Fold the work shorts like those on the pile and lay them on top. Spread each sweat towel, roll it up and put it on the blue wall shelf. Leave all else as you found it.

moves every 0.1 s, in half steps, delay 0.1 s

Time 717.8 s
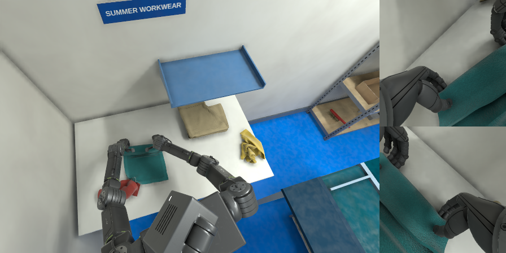C562 R460800372496599489470509595020t513521605i518554606m503554606r490556602l477558592e535738318 L417800365508599493516492402023t513479604i518443605m503444605r490444602l476444592e427727276

R503498492t500504500i500493499m500494499r500495500l500495500 L503498488t500497500i500504500m500506499r500505500l501505500
R503498492t500504500i500492499m500494499r500495500l500495500 L503498488t500497500i500504500m500506499r500505500l501505500
R505498490t500505500i500493500m500494500r500495500l500495500 L503498488t500497500i500504500m500505500r500505500l500505500
Rt500505500i500494500m500495500r500495500l500494500 L503498490t500496500i500505500m500505500r500505500l500505500
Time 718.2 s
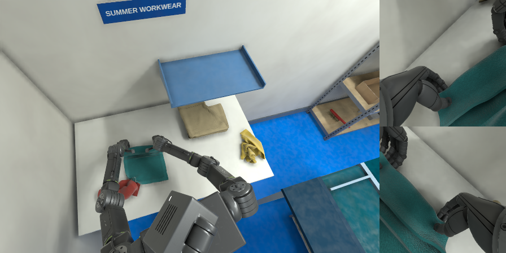C562 R461799371496599489470509595009t513525605i518546606m503547605r490550602l477552592e536739318 L417800364508599493516492402014t513476604i518448605m503450605r490450602l477451592e426728274

R503498492t500506500i500493498m500495500r500495500l500494500 Lt500496500i500505500m500505500r500505500l500505500
Rt500507500i500493498m500494500r500495500l500494500 Lt500496500i500505500m500506500r500506500l500505500
Rt500508499m500494499r500495500l500494500 L502498496t500495500i500506500m500506500r500506500l500505500
Rt500508498i499497499m500497499r500493500l501493500 Lt500494500i500506500m500506500r500506500l500505500
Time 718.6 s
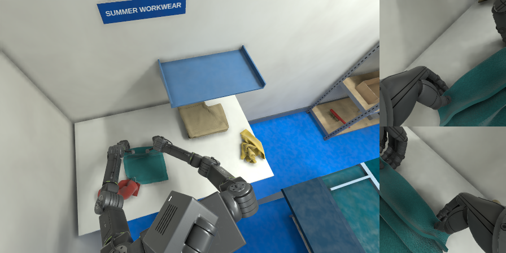C562 R461799370496599489470509595004t513527606i518543606m503543607r489544602l476545592e536739317 L417800363508599493516492402007t513473605i518452606m503455606r489457603l476457592e425729273

Rt501516495i499492497m501495497 Lt500494500i500507499m500507499r500505500
Rt502523492i498488495m501493496 Lt500493500i500508498
Rt502525491i498488495m501492496 Lt500494499i500506498m501503498
Lt500488496i499507497m501505497
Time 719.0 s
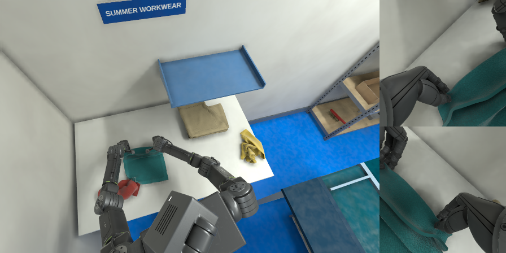C562 R461799370496599489470509595002t512528606i516542605m503543606r489539603l477539592e536739317 L417799363508599493516492402002t513472606i519457606m503458607r489462603l476460592e425729273

Rt503524491 Lt501480493i498510496m501507496
Lt502475490i498512495m501509496
hold
R502496502 L500496498m501508496
R500492504 L500490500500498500500t502475491
R497484510502498500500 L498482502
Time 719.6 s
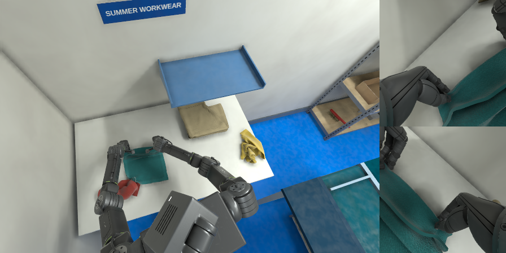C562 R461799370496599489470509595002t512528606i514541605m503543606r489539602l477539592e536739318 L417799363508599493516492402000t513472606i519459605m502460606r489462603l476460592e425729273

R495476514502496500500 L498472502502496500500
R493470517502494502500 L496466502
R493464517502494502500 L496462502502496502500
R493462517504494502500 L498460500502496502500
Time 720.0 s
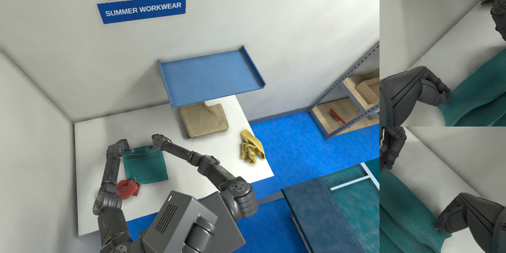C562 R460796372496599490468508594002t512528606i514541605m503542606r489539602l477539592e536738319 L416795364509599494518492402000t512471606i519459605m502460606r489462603l476460592e423728272

R495462514506494502500e501484518 L498460498504498502500
R495462512508494503500 L500462496504498502500
R495460508508494503500 L500462496506500502500
R494460506510494505500 L500462496508500501500e477496486
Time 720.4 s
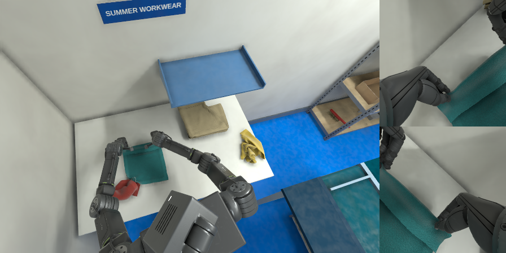C562 R458790375495600493464505593002t512528606i514541605m503542606r489539602l477539592e537736322 L416789364508600496520494402000t512471606i519459605m502460606r489462603l476460592e420728269

R494458504510494505500 L500460496508500501500
R496462504510494505500 L500464494508500499500
R498468502508496503500 L502470494506500500500
R500478500506496502500 L502480494
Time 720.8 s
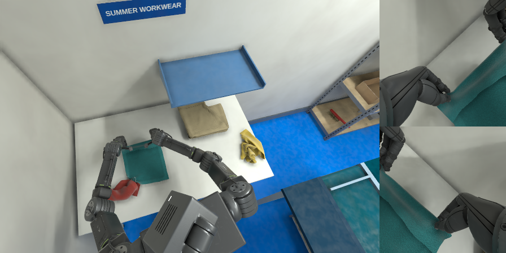C562 R457783377493600499461498592002t512528606i514541605m503542606r489539602l477539592e539736323 L415783364507600500520499402000t512471606i519459605m502460606r489462603l476460592e416728266

L502488496
hold
hold
hold
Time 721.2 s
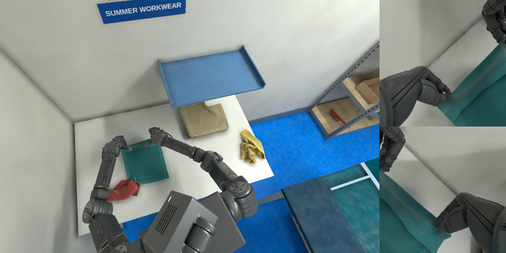C562 R457781377493600501460496592002t512528606i514541605m503542606r489539602l477539592e539736323 L415781363507600501520500402000t512471606i519459605m502460606r489462603l476460592e415728265

hold
hold
hold
L502496498
hold
hold
L502498498
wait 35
R502504494 L504504494502500502500
R503510492502500502500 L503510490504500502500
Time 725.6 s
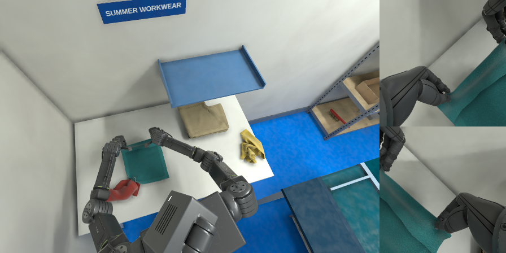C562 R457781377493600501460496592002t512528606i514541605m503542606r489539602l477539592e539736323 L416781363507600501520500402000t512471606i519459605m502460606r489462603l476460592e415728265

R505518486504500502500 L505520484508500501500
R507524479506500504500 L507524479512500501500
R510524475512500505500 L510524475516500503500
R512524469517500507500 L510524469522500504500
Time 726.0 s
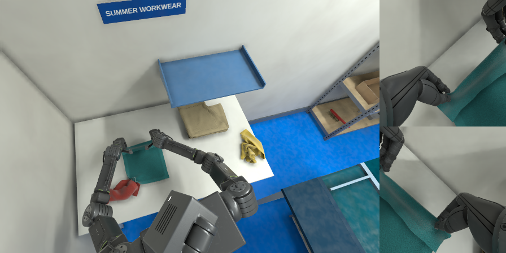C562 R458785374491600504460493591002t512528606i514541605m503542606r489539602l477539592e541738320 L416785361506600507520506402000t512471606i519459605m502460606r489462603l476460592e415731260

R512518467523500510500 L512520465527500506500
R511516463527500512500 L511516463530500506500
R511514463531500514500 L511514463533500508500
R511514463531500514500 L513512463535500508500
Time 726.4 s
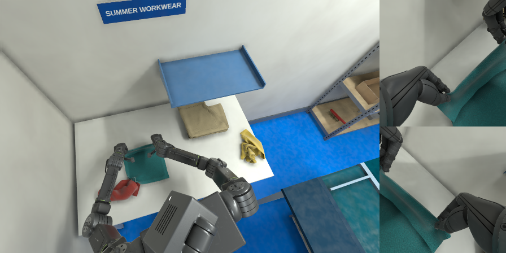C562 R459788369485597518461477589001t512528606i514541605m503542606r489539602l477539592e547744314 L418788356502597523520522405000t512471606i519459605m501459607r489462603l476460592e415738249

R511514463531500514500e529526460 L513514463535500508500
R513514463531500514500e525524460 L511514463534500506500
R511516463533500516500 L512516465534500506500
R512520465533500516500 L512518465535500508500
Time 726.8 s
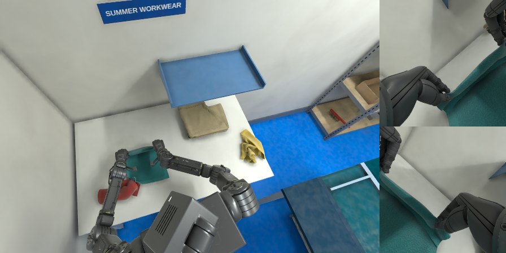C562 R461790364477591535464459584001t512528606i514541605m503542606r489539602l477539592e552748307 L419790351499591542518541411000t512470605i519458605m501459607r489462603l476460592e421745238

R512524465531500514500 L512524465533500508500
R512526467529500512500 L512526467531500508500
R508524473525500510500 L508526473527500506500
R507520479519500509500 L507522479520500505500
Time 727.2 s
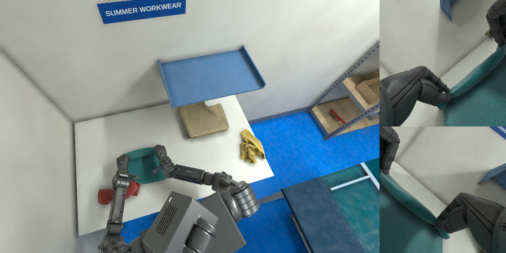C562 R462794359471582550467443575001t512528606i514541605m503542606r489539602l477539592e553751300 L421794346496582557516557420000t512470605i519458605m501459607r489462603l476460592e431751231

R505512488 L505514486i497512495
hold
hold
R500498498502500500500
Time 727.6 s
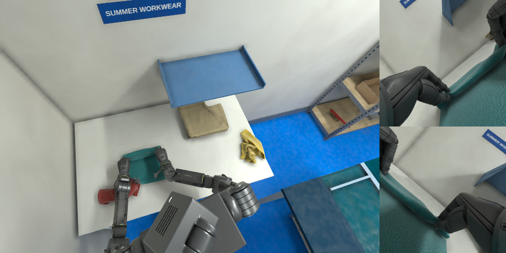C562 R463796358469579553469439573001t512528606i514542605m503542606r489539602l477539592e553752298 L421796345495579561516561423000t512470605i519458605m501459607r489462603l476460592e435753230

hold
L500498500
hold
R504500498496500498500 L502498498498500500500
R504500494492500497500 L504500494492500499500
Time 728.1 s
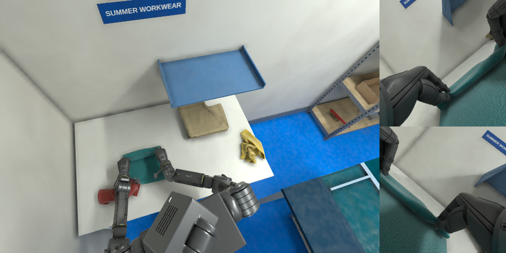C562 R462796358470579554469438572001t512528606i514542605m503542606r489539602l477539592e553752298 L421796345495579561516561423000t512470605i519458605m501459607r489462603l476460592e435753230

R505502490486500495500 L503500492486500497500
R505500486483500493500 L505500490482500495500
R505500488483500493500 L503502490482500497500
R503500492
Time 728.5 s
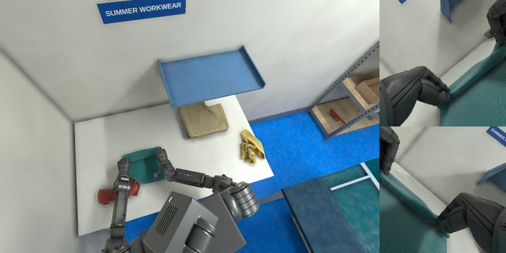C562 R463796356472583548467445577001t512528606i514541605m503542606r489539602l477539592e554752298 L422796343496583555517555418000t512470605i519458605m501459607r489462603l476460592e431751229

L502500494
hold
L502498498
hold
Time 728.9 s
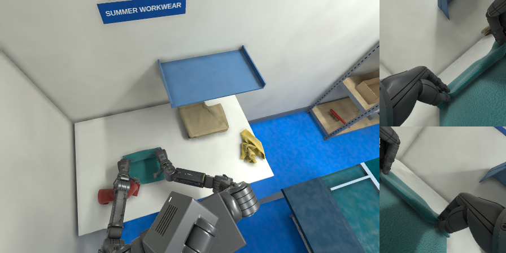C562 R463796355473585545466448579001t512528606i514541605m503542606r489539602l477539592e554752298 L422797343496585552517552416000t512470605i519458605m501459607r489462603l476460592e429750229

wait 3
R504502494494500496500 L502500496494500498500
R505504490488500495500t502517494i503494498m500499498r499505501l498504501 L503502492486500497500t502484494i498506497m502503497r499495501l499495501
R505504490481500493500t501501498i502507501m500512500r499515501l497515502 L503504490482500495500t501501498i500491501m501489499r499483501l498484502
R505504490479500491500t500487499i502523501m500520500r498527501l498526500 L503504488480500495500t501515499i499478500m501481499r500474500l500475500
